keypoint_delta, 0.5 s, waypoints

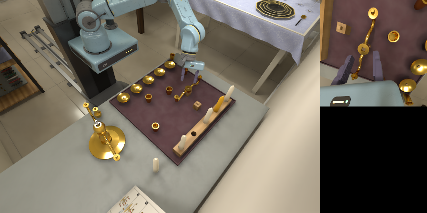R 122 584 575, -11 89 -43, -97 -1 23, 48. Camera 684, 2 82 58, 100 -2 0

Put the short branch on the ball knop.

R509502506500501501500501501
